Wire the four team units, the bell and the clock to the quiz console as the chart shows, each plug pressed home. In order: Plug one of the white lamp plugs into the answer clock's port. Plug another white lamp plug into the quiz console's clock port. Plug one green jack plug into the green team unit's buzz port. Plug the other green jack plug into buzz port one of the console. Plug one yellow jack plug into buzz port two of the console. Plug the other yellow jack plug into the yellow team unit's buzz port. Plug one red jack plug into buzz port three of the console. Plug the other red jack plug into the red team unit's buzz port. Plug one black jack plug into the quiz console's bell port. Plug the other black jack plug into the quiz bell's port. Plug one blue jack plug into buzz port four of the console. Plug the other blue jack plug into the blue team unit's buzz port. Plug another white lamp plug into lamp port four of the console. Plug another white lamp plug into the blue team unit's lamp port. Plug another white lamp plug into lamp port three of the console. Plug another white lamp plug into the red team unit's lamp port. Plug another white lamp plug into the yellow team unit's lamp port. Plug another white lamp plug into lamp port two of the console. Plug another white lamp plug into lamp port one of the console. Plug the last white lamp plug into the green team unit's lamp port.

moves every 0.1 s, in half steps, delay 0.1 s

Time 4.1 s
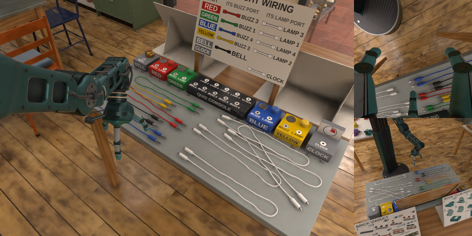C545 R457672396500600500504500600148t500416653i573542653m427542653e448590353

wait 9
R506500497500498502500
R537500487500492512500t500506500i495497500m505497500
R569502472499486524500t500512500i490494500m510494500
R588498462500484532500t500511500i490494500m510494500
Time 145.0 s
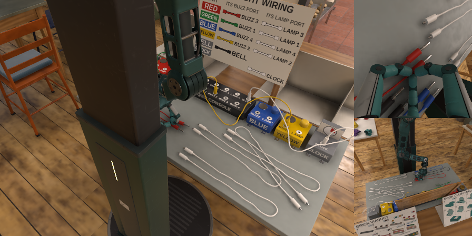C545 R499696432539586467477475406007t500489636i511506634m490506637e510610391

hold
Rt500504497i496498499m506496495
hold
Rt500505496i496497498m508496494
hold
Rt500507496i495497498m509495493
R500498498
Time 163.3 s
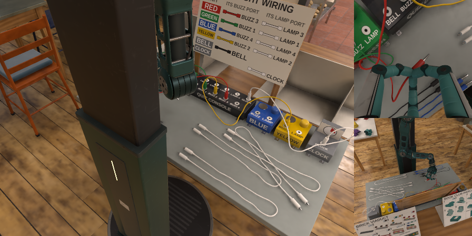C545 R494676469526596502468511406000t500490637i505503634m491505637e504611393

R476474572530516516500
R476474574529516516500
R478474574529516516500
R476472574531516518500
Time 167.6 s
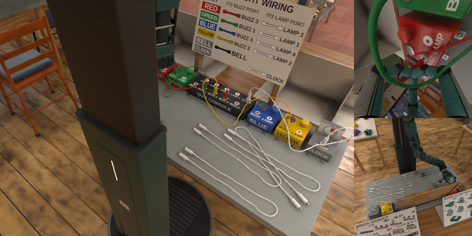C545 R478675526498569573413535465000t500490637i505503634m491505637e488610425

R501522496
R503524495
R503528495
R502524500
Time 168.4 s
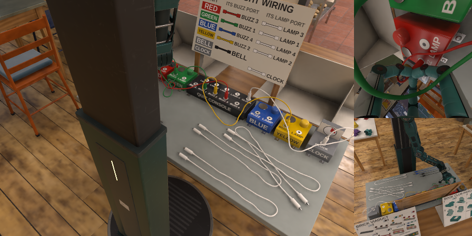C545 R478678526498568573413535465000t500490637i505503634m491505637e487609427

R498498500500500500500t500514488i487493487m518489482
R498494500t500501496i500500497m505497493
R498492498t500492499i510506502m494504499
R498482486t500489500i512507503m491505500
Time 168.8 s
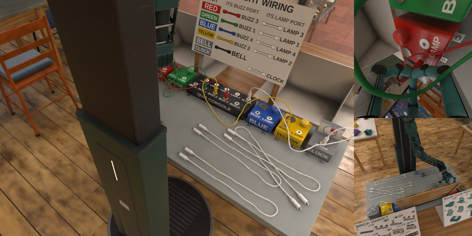C545 R478677526498568573413535465001t500490636i505503633m491505636e487610426

R502472469t500489501m489506501
R502462455t500495501m494503501
R501460447498498498500m498501500
R494482444489494491500t500501500
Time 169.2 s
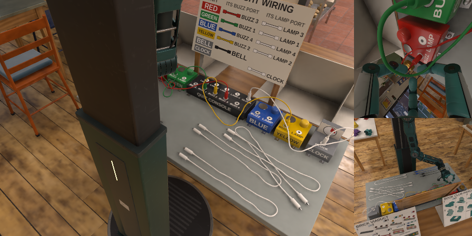C545 R478671519498568573413535465024t500479636i516510637m482510636e490611418

R488508443478488487500
R482522442471486484500
R482522442470486484500
R484522442470484484500
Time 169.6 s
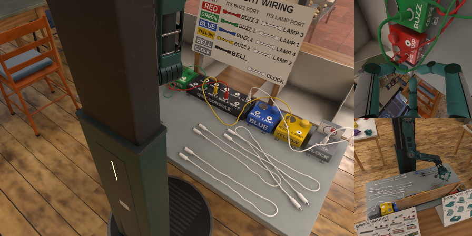C545 R475672507500579561420537452023t500480636i517510637m482510636e494612410

R486520441470484484500
R486520441470484484500
R488518441468484484500
R488518443468484486500
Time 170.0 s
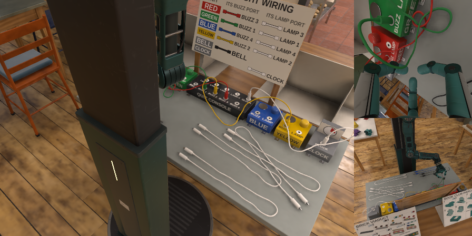C545 R472677494504590543431533436023t500480636i517510637m482510636e496612407

R486516443468484486500
R486516443468484486500
R488514443468484486500
R490514445470484486500
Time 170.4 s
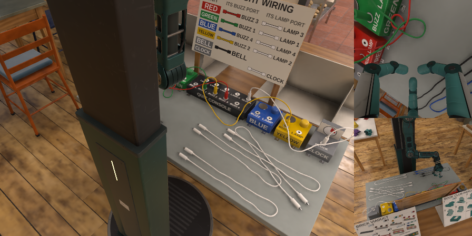C545 R470680481510597522442524422023t500480636i517510637m482510636e496612407

R490514443470484486500
R490512443468484488500
R490512443468482488500
R492510445468482488500
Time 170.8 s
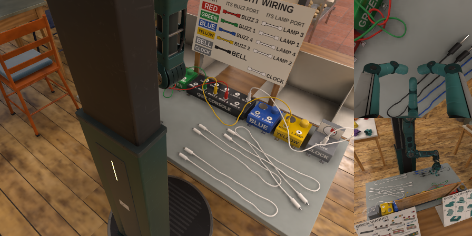C545 R468683469518598502454511412023t500480636i517510637m482510636e496612407

R492508445468484488500
R492506443468484488500
R492506443468484488500
R492502443466482489500
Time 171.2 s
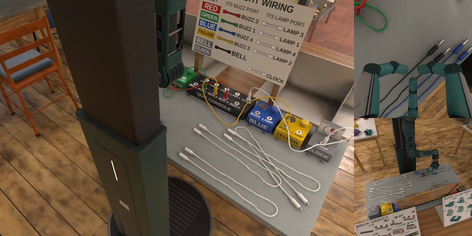C545 R467685456528594484465494406023t500480636i517510637m482510636e494612408

R493500447468484488500
R494498454473486492500
R495498466481490495500
R498498482490494497500
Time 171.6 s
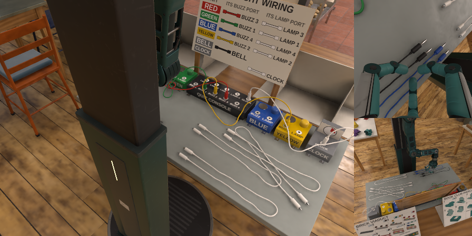C545 R466684445538587469475477406023t500480636i517510637m482510636e492612410

R501500494
R502502500
hold
hold
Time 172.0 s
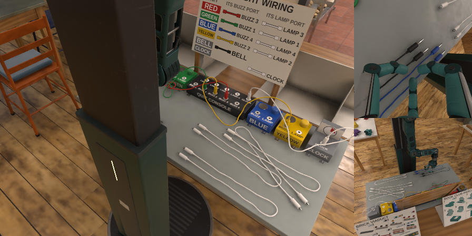C545 R466685444539586467476475406023t500480636i517510637m482510636e491612410

hold
R516522484
R532542471500498500500
R534546471
R524538481500498500500
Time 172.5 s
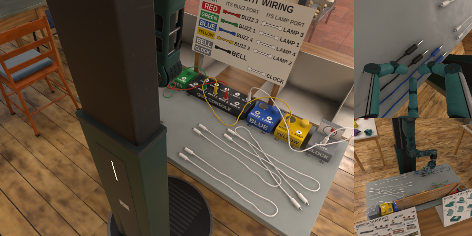C545 R469689441539586467477474406023t500480636i517510637m482510636e494612409

R512528488
R505518493
R502510498
R500506500
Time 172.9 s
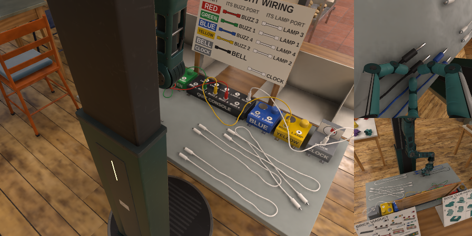C545 R473695438540586467477474406023t500480636i517510637m482510636e495612408

hold
Rm501500501
hold
Rt500500501
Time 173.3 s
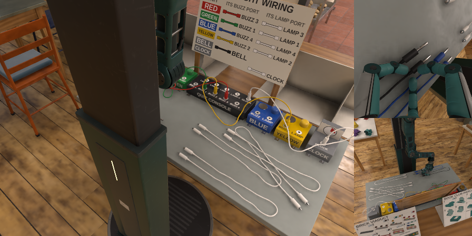C545 R473695438540586467477475406023t500480636i517510637m483510636e495612408

hold
Rt500502501i497498500m503498500
R502504500t500505500i495497500m505497500
R502504498t500505500
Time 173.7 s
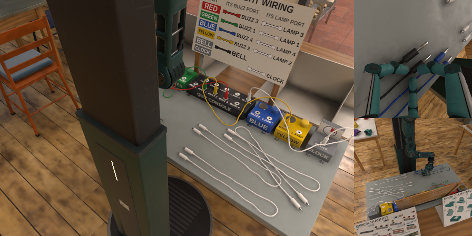C545 R472695438540586467477475406020t500481637i516509637m484509637e495612408

Rt500505500i495497500m504497500
Rt500504500i500500499m504497500
Rt500504500m504497500
Rt500504500m504497500
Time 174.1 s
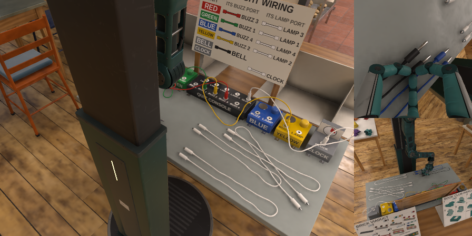C545 R473696438540586467477475406010t500487637i513508636m489506637e495612408

Rt500503498i495497498m504498497
Rt500503497i494497497m505497496
hold
Rt500503498i495497498m505497496
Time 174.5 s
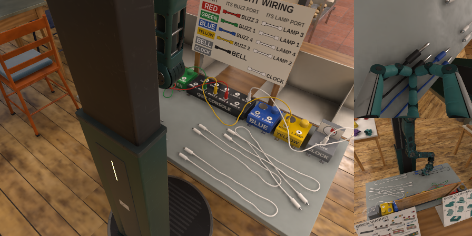C545 R473696438540586467477475406007t500489636i512507635m491505637e495612408

Rt500504498i495497499m506497496
Rt500504497i496497499m507496495
R502496500
R502490500t500506496i495497498m508495494
R500476500t500506496i496498498m508495493
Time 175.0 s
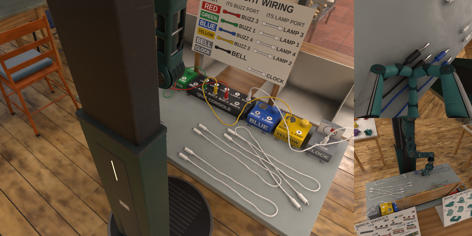C545 R473695438540586467477474406003t500489636i507504633m491505637e495612407

R500468500t500507496i496498498m509495493
R500476500i495497497m510494492
R500490500t500508495m511494492
Ri494497496m512493491
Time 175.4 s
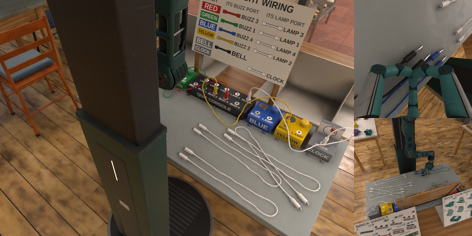C545 R473690438540586467477475406001t500490636i506503633m491505637e497612406

Rt500509494i493496496m513493490
hold
Rt500510493i492495494m514492488
R502498502502502500500t500511492i491495493m515491487
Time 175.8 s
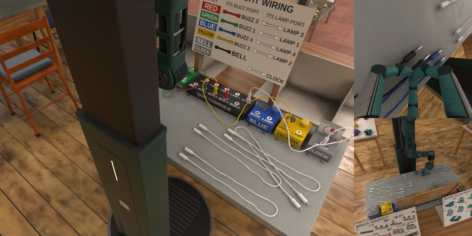C545 R473690438540586467477474406001t500490637i505503633m491505637e497612406

R512488514510510499500
R524478529520520497500t500512491i490494492m516491486
R531472536523526495500i490494491m517490485
R533472536525526494500
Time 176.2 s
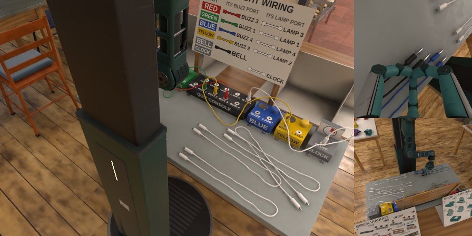C545 R475688441538588470470481406001t500490637i505503633m491505637e499612405

R533474536525526494500t500513490i489493490m518490484
R533476534525526494500t500514490m519489484
R531476536526526496500
R531476534526526496500i488493489
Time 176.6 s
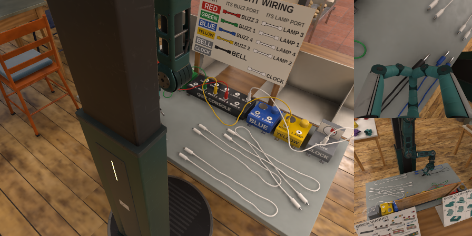C545 R482682448536591479452499412000t500490637i505503634m491505637e501612403

R533478534526526496500t500514489m519489483
R533478534526526496500
R533480534526526496500
R533480534526524496500
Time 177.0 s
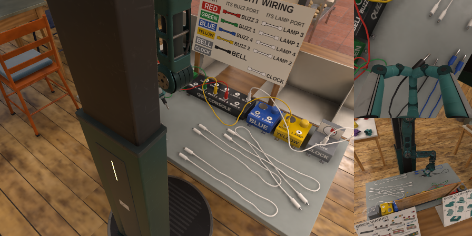C545 R489677457534593491435517426000t500490637i505503634m492505638e501612401

R533480534526524496500
R533478534528526496500
R533478534528526496500
R535478532526526496500
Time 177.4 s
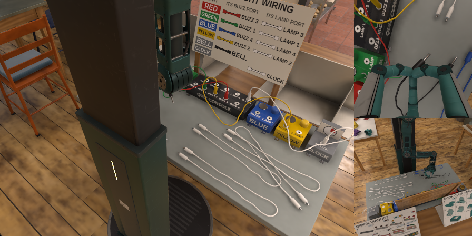C545 R495673464535594501425529441000t500490637i505503634m492505638e501612401

R535478532526524496500
R533476532528524496500
R533476532528524496500
R535476532526526496500
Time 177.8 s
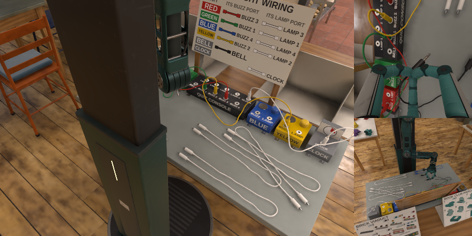C545 R503669471538592512416540462000t500490637i505503634m492505638e499612401

R535476534526526498500
R535474534528526498500
R535474532528524496500
R535476532526524496500
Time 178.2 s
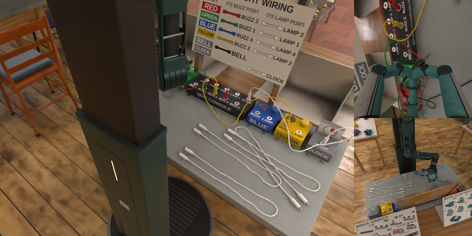C545 R510663478542588522412545487000t500490637i505503634m492505638e498612403

R535476532526526498500
R537474533528526498500
R535474534528524496500
R535474532526524496500
